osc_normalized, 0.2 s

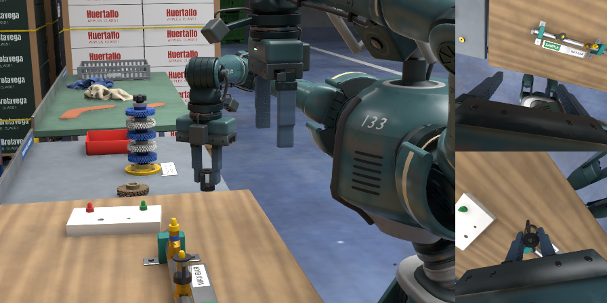R 345 -232 147, -1 -1 -100, -83 55 0, 29. L 311 167 329, 0 0 -100, 0 -100 0, 110. Base. Camera 520 991 512, -17 -95 -25, -98 18 -1

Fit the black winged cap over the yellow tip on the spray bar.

[0.142, 0.261, 0.051, 0.009, -0.006, 0.221, 0.72, 0.000, 0.000, 0.000, 0.000, 0.000, 0.000, -1.00, 0.000, 0.000, 0.000]
